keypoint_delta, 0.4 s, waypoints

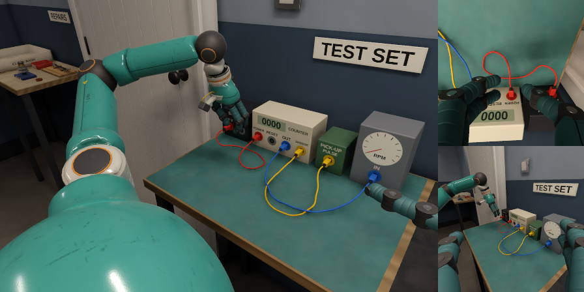R 245 229 287, -23 7 97, 97 -3 23, 126, tips 0 -75 146, 12 74 147, -12 74 147. L 19 376 754, 19 95 25, -70 -5 72, 28, tips 0 23 145, 12 -22 147, -12 -22 147. Base. Camera 514, -2 51 86, 100 5 0

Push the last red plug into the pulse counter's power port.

L501501501498500502504500496t500500500i500500500m500500500 B500500500
